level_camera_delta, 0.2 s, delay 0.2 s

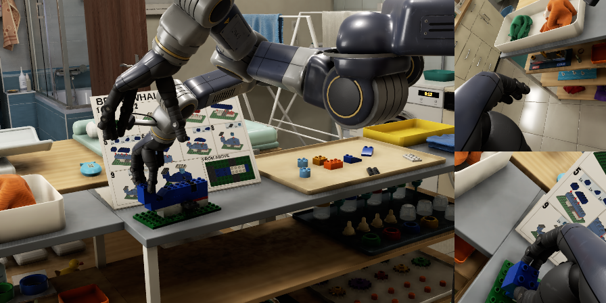R -197 397 1246, -4 100 -3, -59 0 81, 25, tips 16 26 124, 23 67 125, 7 67 124, -10 43 56, -22 42 51. L -131 195 890, 0 100 0, 92 0 -39, 96, tips 15 12 123, 21 -106 124, 4 -106 125, -13 -107 122, -28 -104 102. Base. Camera 487, -1 25 97, 100 3 0

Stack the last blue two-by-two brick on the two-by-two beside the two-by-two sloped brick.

R501501500500500500505t500497500i500503500m500503500r500500500l501499501 L500500500 B500500500
